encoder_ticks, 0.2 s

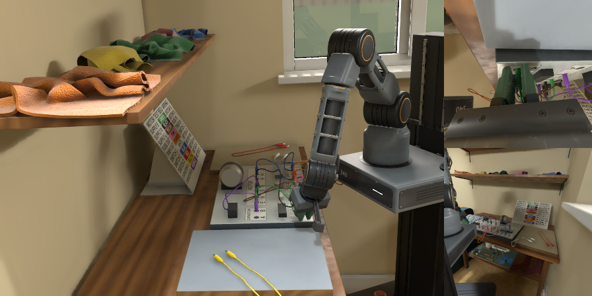R joints -27 41 118 140 -48 -24, 395 69 57, -5 -56 -83, 100 -9 0, 14. Torso joints 497. Base. Camera 1025 1191 676, -32 -90 -31, -93 35 -6
1743,2514,3393,3644,1503,1772,14,497,0,0,2048

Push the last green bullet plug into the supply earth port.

1744,2512,3394,3646,1504,1771,25,498,0,0,2048
